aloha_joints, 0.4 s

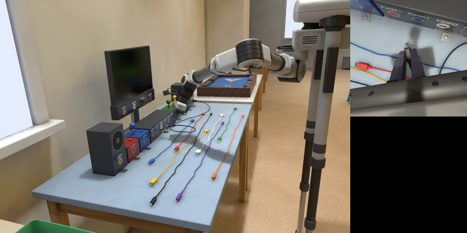R joints -69 109 108 112 -75 -57 -77, 770 168 80, 40 16 -90, 44 -90 3, 11. Torso joints 592. Base. Camera 301 1341 500, 34 -89 -29, -94 -34 -6
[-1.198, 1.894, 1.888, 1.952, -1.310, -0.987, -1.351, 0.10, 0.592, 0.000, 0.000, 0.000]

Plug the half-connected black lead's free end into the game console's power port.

[-1.110, 1.876, 1.888, 2.007, -1.290, -0.939, -1.188, 0.00, 0.592, 0.000, 0.000, 0.000]
